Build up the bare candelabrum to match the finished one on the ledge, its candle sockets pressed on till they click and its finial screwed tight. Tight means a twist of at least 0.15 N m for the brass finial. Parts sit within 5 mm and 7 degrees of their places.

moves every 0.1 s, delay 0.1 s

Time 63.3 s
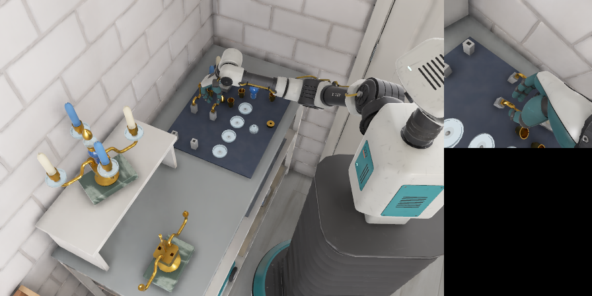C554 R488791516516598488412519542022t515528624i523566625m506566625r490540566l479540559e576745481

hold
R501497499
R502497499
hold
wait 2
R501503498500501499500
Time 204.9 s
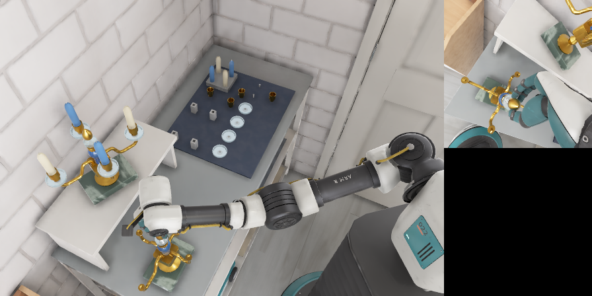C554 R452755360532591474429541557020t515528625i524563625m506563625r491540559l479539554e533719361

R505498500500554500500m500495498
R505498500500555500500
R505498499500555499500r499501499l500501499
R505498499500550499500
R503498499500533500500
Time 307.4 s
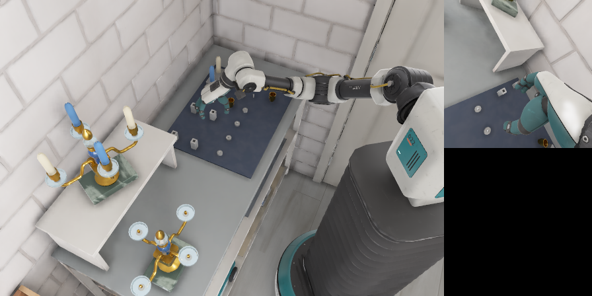C554 R491765482506600500401506489070t515504625i524589626m506589625r490541566l478539560e586745486

B496491487
hold
hold
hold
hold
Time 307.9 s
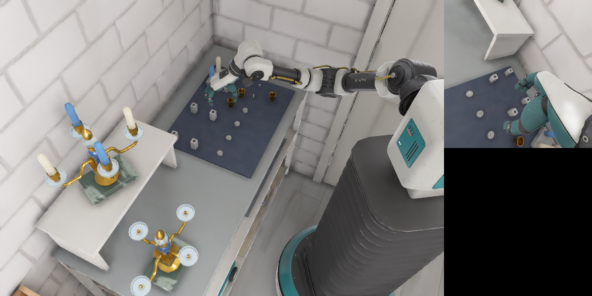C554 R497765492506600500400506493070t515504625i524589626m506589625r490541566l478539560e592745493

hold
hold
hold
hold
hold
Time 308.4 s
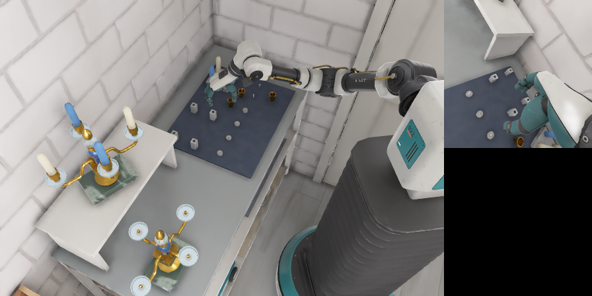C554 R497766493506600500400506493070t515504625i524589626m506589625r490541566l478539560e592745493

R501505506500503500500t500510500i500490500m500489500
R502513515499506500500t500511500i500489500m500488500
R504521524499509501500t500511500i500489500m500489500
R505525529499511501500t500503500
R507527533500512501500t500503500
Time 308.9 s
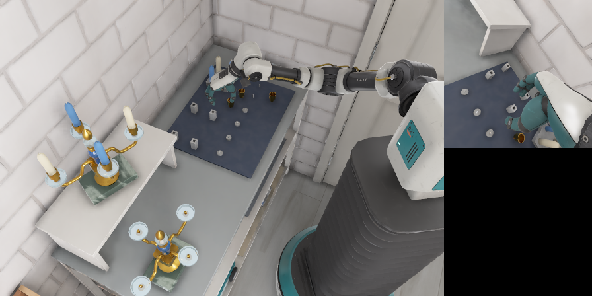C554 R497771498506600499400506501049t515514625i524579626m506578625r490541566l478539560e595745496

R508526533500512502500t500500499i499498500
R510526535501512502500t500505499i499496499m500497499r500500499l501500499
R511526535501511502500t500501500i500499500m500499500r500499500l501500500
R512526535501510502500i500501500m500500501
R512524534502509502500r500500501
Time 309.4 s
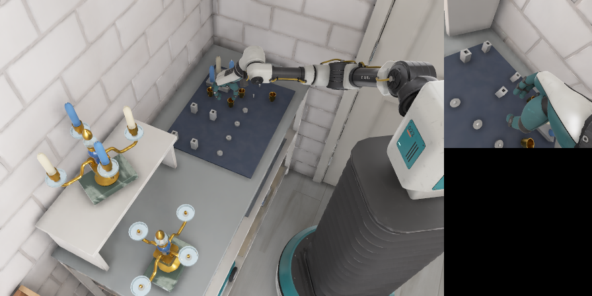C554 R501786517503600498403503522041t515518624i523574625m506575625r490541565l479539559e603743501

R511522528502508502500
R510520521502506502500
R506515510
R503511503
R500505499
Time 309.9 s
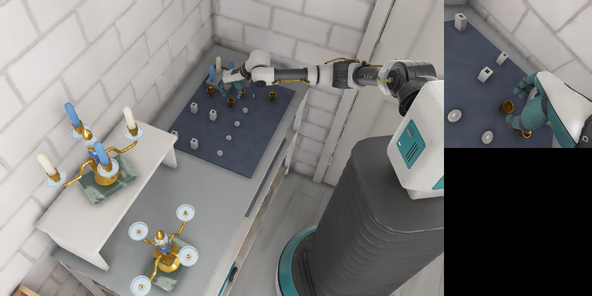C554 R506798530500600499406500534044t515517624i523576626m506576626r490540566l479539560e607744502

hold
hold
R501498499
R501499499
R501503499500501500500
R501509498
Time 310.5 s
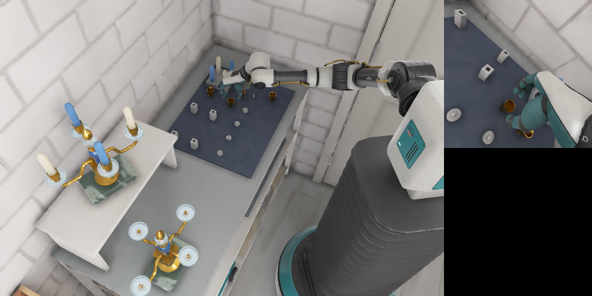C554 R506800531500600500406500534044t515517624i523576626m506576626r490540566l479539560e607745501

R501514498
R501516499
R500512499501500500500
R500507499
hold
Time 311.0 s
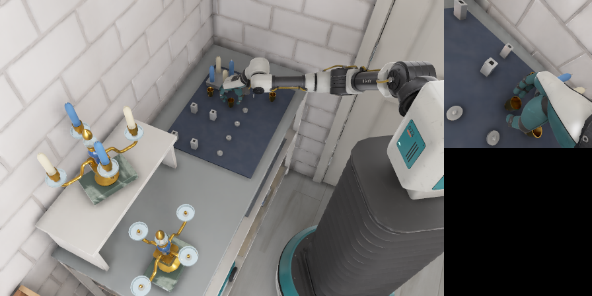C554 R506807530500600500406500535044t515517624i523576626m506576626r490540566l479539560e605748497

R501499499
hold
hold
Rt500506500i500495500m500494500
hold
Ri500495500m500494499
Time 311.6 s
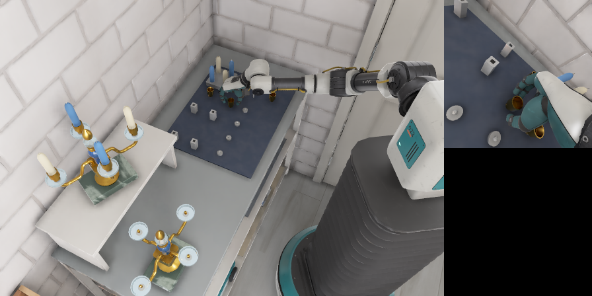C554 R506808530500600500406500535039t515519624i523574626m506573626r490540566l479539560e605749496

Rt500504500i500494500m500494499
Rt500504500i500495500m500494500
Rt500504500i500494500
Rt500505500i500494500m501495500
Rt500505500i500494500m501500500
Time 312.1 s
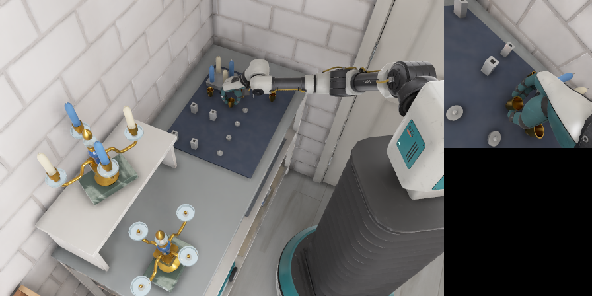C554 R506808530500600500406500535025t515526625i524566626m506565626r490540566l479539560e605749496

Rt500502499i500498499m500498499
Rt500508498i499496498m500496498r500500499l500500499
Rt501513496i499494497m499493497r500500497l500500497
Rt501511497i499495498m500495498
R501493499i499495499r500500497
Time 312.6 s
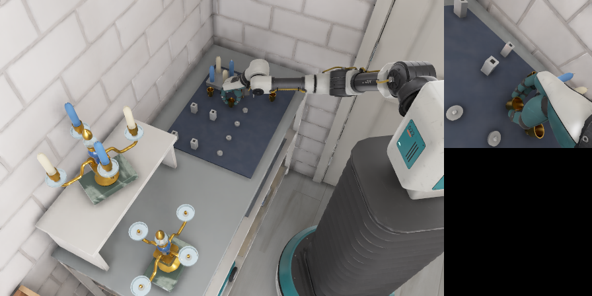C554 R506808530500600500406500535021t515527624i524564625m506564625r490540564l479539558e605749496

R501485498i499494499r500500497l501501497
R500474497m500495499
R500464494500500499500t501511497r500500497
R500456489500500498500t501512497i499493498m499494498r500501497l500500498
R500452482500499497500t501514497m499493497l500500498
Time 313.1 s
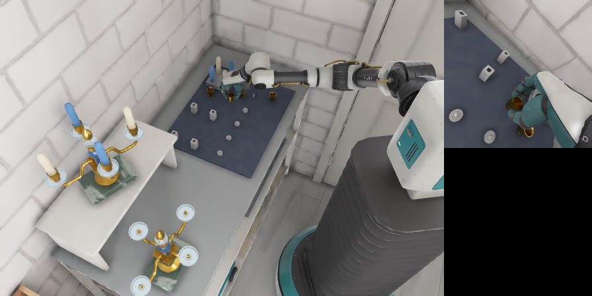C554 R506797529501600500406500535021t516528624i524565626m506564626r490540560l479540554e607745501

R500450476501499496500i499492498r500501497l500500498
R500450472502501496500l500501498
R501452471503502496500r500501498
R501450471504503496500
R502451472504505497500
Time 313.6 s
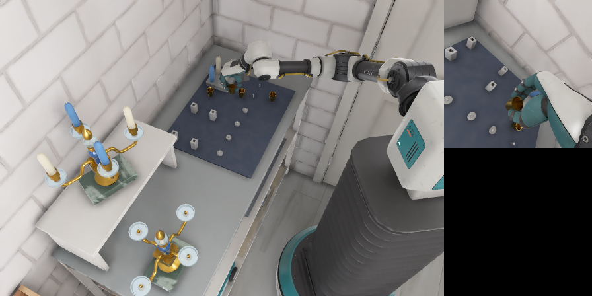C554 R506772516507600504407505536021t515528624i524564626m506563625r490542556l478541551e606738506

R503451473503507498500t501514496r499501499l500501500
R504457478502507499500
R504465483502507499500
R503477489501505500500
R501489494
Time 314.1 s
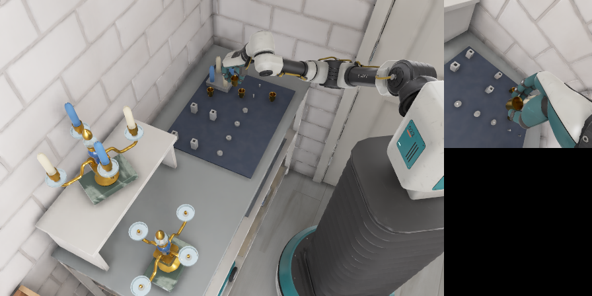C554 R508751506509599508412504547021t516528624i524564626m506563625r490543556l478542551e596741500

R501496498
R501498499500500499500
hold
hold
B500501502
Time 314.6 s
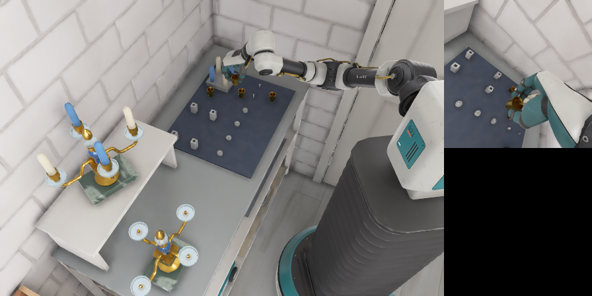C554 R508750505510599508412505548021t516528624i524564626m506563625r490543556l478542551e594741498

B501502510
B503505521
B505508532
B506511542
B507513551
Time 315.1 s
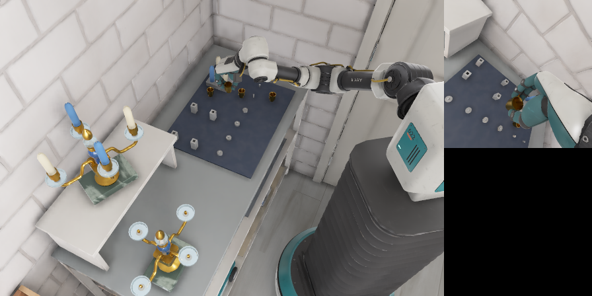C554 R500750493509599509409505541021t516528624i524564626m506563625r490543556l478542551e587742493

B509516559
B509518566
B510519573
B510520578
B510520578
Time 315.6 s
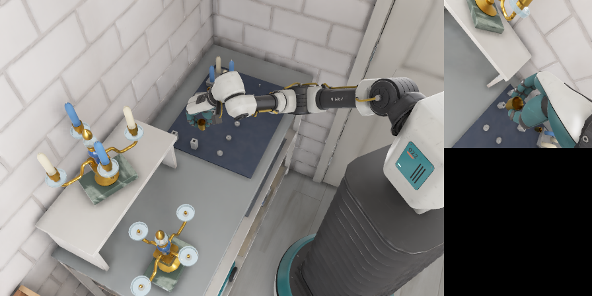C554 R477750448507599511402505518021t516528624i524564626m506563625r490543556l478542551e563742470

B510521580
B511521580
B510520577
B509519572
B509518568
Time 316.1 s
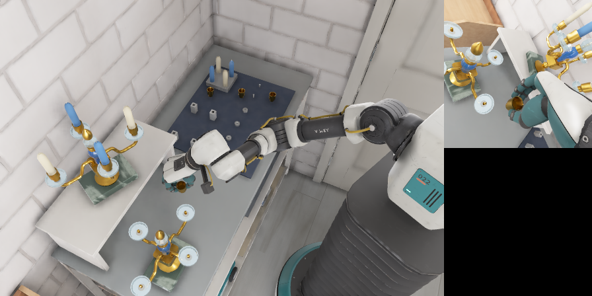C554 R466750394504599513400505492021t516528624i524564626m506563625r490543556l478542551e542742435

B509516561
B507514553
B506511543
B505508534
B503506523
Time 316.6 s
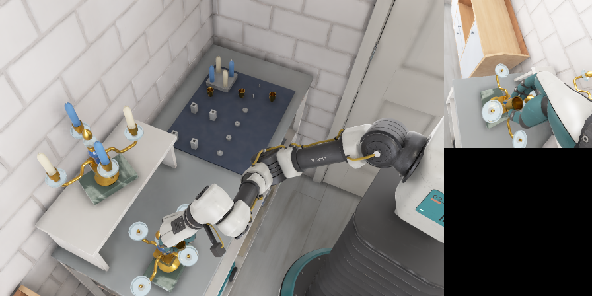C554 R468750347501599513405505469021t516528624i524564626m506563625r490543556l478542551e533741406

B502503512
hold
hold
hold
hold
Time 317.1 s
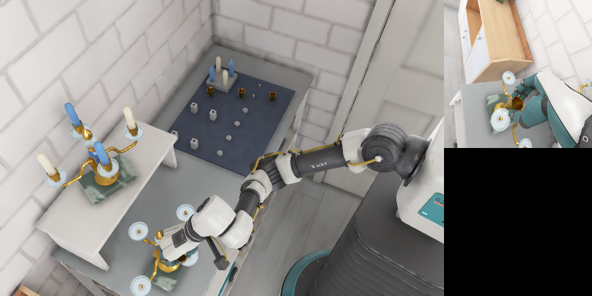C554 R469750341501599513406505466021t516528624i524564626m506563625r490543556l478542551e532741400

hold
R492498498499502500500
R481500497497504500500
R470502495496506501500
R464503493496507501500
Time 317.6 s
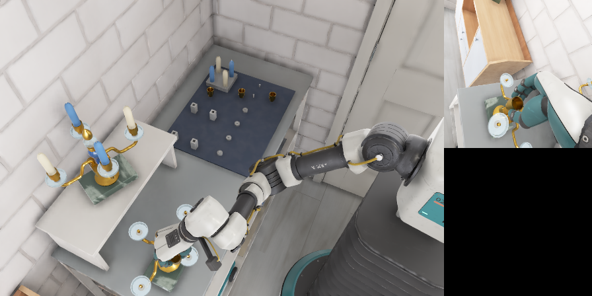C554 R464750340501599510405504470021t516528624i524564626m506563625r490543556l478542551e531741397

R461506491496507500500
R460509489496507500500
R462514486496506500500i498491497m501494498
R467519484497505500500
R479522487
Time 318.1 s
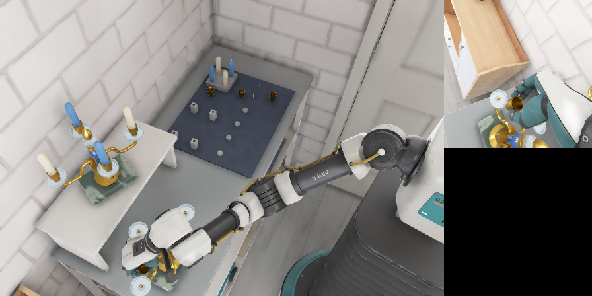C554 R443756334504600503402504481021t515528624i524564625m506563625r490543556l478542551e528738379

R489523491500502501500
R496518496
R500511499
R502504501
hold
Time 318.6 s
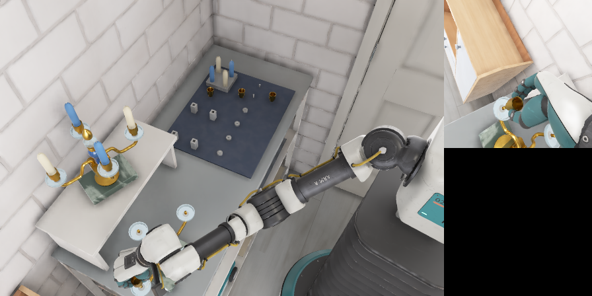C554 R438766330504600502401504483021t515527624i523564625m507563625r490543556l478542551e529737370

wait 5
R502497500
hold
hold
R502499500
R502501500
R502503501
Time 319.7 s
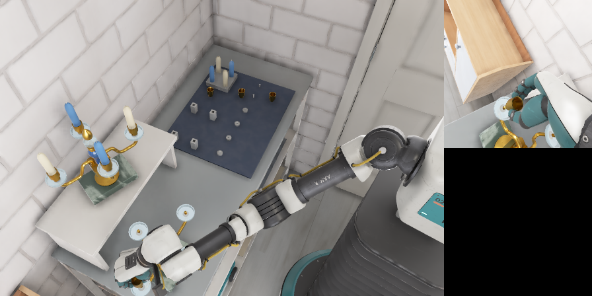C554 R438767330503600502401504483021t515527624i523564625m507563625r490543556l478542551e529738370

R502504501
R501503501
R502503500
R502502500
R502502500
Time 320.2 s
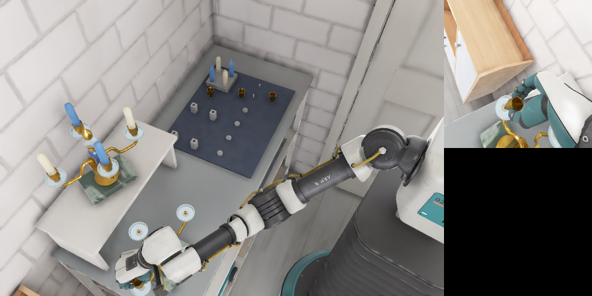C554 R438770330503600502401504483021t515527624i523564625m507563625r490543556l478542551e530739371

R502501501t502514496i499492498m499494498
R502501501
R502500500
R502500500
R502500500
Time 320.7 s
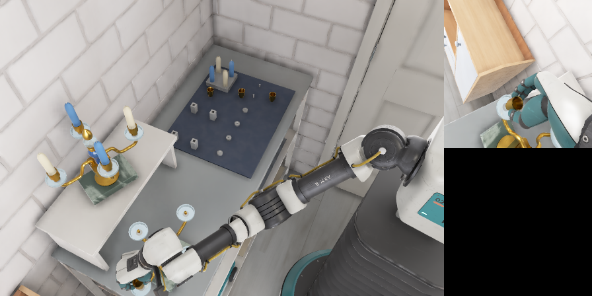C554 R438771330503600502401504483021t516528624i524564626m506563625r490543556l478542551e530739371

R502501501
R502502501
R502502500
R502501500
R501501500
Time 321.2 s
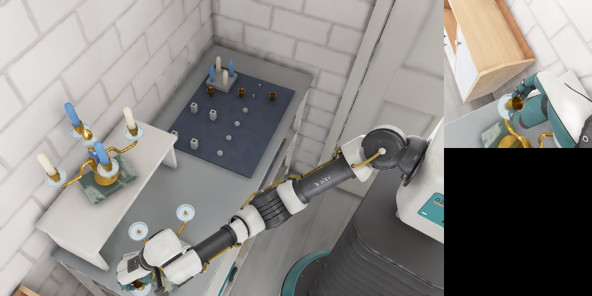C554 R438773330503600502401504484021t516528624i524564626m506563625r490543556l478542551e531740371

hold
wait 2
Rt501517495i498490497m500492497
Rt502527490i498485495m500488495r500500501
R502499500t503532487i497482493m500485493
R502500501t503533486i497481493m499484493r500501500
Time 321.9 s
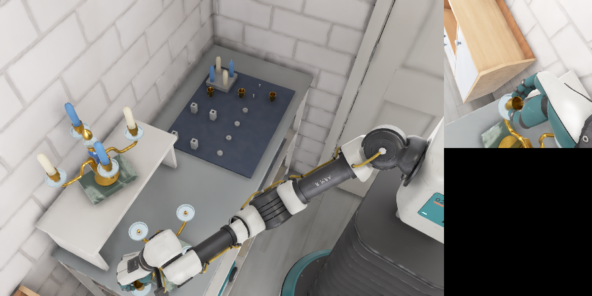C554 R438774330503600502401504483020t516528624i524564626m506563625r490543556l478542551e531740371

R502501501m499484493
R502502501
R502503501t503532487
R502504500
R502506500
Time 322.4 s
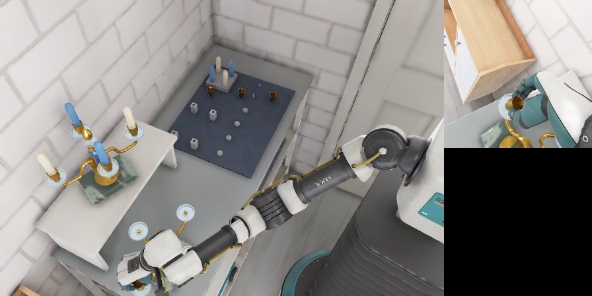C554 R438774330503600502401503483019t516529624i523564625m505563625r490543556l478542551e531740371

R502507501
R502507501
R502507501
R503507501
R501498500500500500500
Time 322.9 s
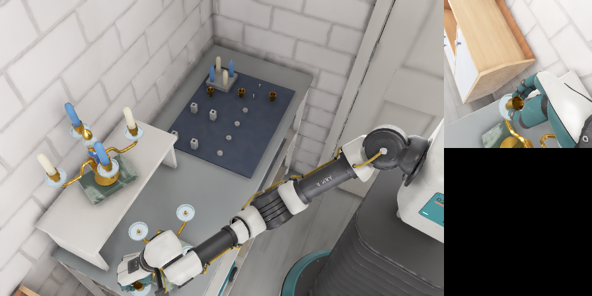C554 R438775330502600502401503483019t516529624i523564625m505563625r490543556l478542551e531740370

R502498500500500499500
hold
R502500500
Rt502533486i498481493
hold
R502498500
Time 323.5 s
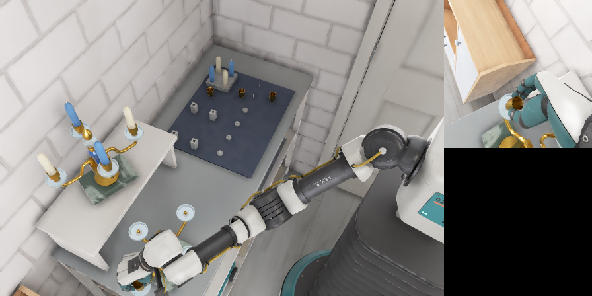C554 R438775330503600502401503483019t516529624i524564625m505563625r490543556l478542551e531740370

hold
R501498500
hold
Rt501527490i498485495m500487495
R502499500t500510497i499494498m500495498
R503500500t500499500i500501500m500501500
Rt500497500i500503500m500503500
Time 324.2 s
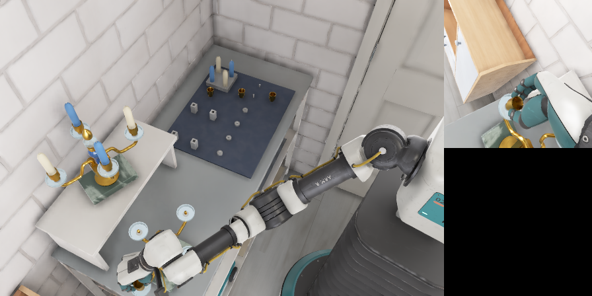C554 R438775330503600502401503484020t516528624i524564625m506563625r490543556l478542551e531740370

R502500500t500496500i500505500m500505500
Rt500489500i500513500m500514500r500500503l500499501
Rt499490500i499510500r500498506l501497503
Rt499494500m500508500r500499504l501497505
Rm501501500r500498505l501499505
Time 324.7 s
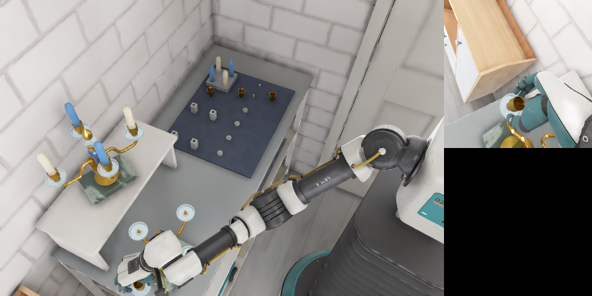C554 R438775330503600502401504483044t516517624i524576626m506577626r490542560l478540553e531740371

R502498501r500498503l500500504
Rr500498503
Rr500500502l500500502
R501497500r500500502
R502491500
R502484500
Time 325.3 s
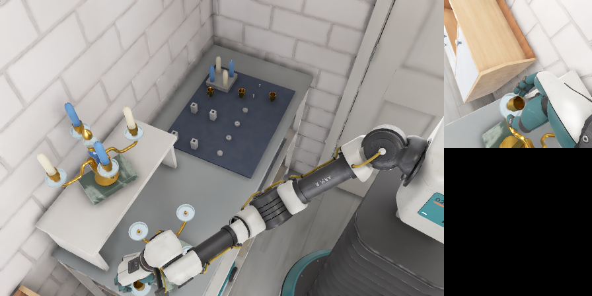C554 R438775330503600502401504483045t515517624i524577625m507577626r490540565l478539559e531740371

R502473502
R502465505500501499500
R504457514500503499500
R507456523501505499500
R512458531501507499500
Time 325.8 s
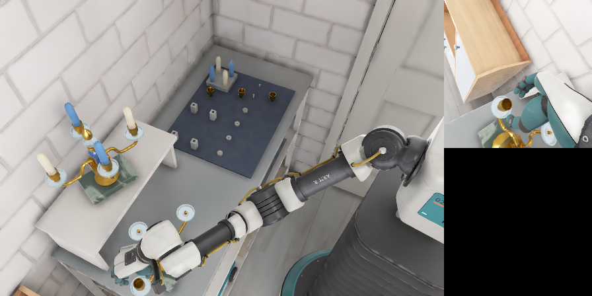C554 R439761333504600502401504485045t515517624i524577625m507577626r490540566l478539559e528737373

R516462536501509498500
R521466539503509498500
R525470538505509499500
R529473535506508499500
R531475531507508499500
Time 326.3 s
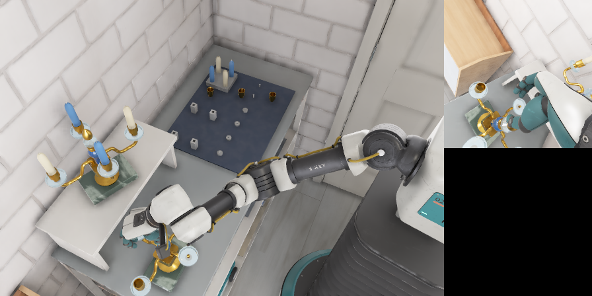C554 R447743351506600505400506500045t515517624i524577625m507577626r490540566l478539559e525733391

R529480524507506499500
R524486517506504499500
R515492510504502499500
R506496503502501499500
hold
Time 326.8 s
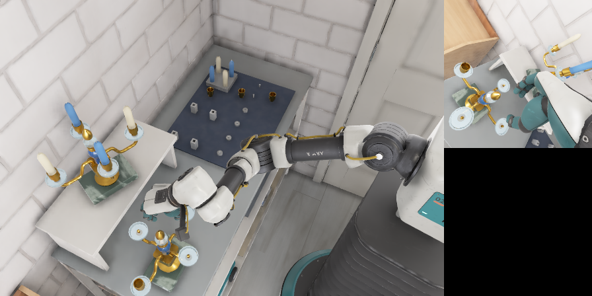C554 R459734363507599515401505510045t515517624i524577625m507577626r490540566l478539559e524727407

hold
hold
hold
B499499498
B497496493
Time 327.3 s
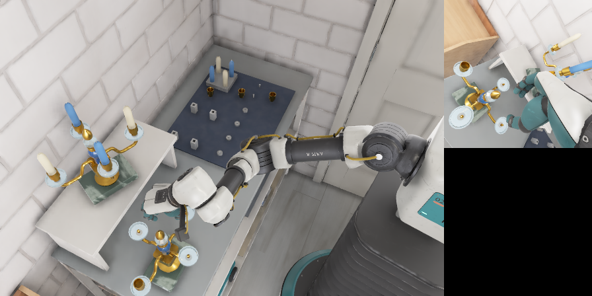C554 R459734363508599515401506511045t515517624i524577625m507577626r490540566l478539559e524727406

B494491485
R501499502 B490486476
B486482468
B483478461
B480475455
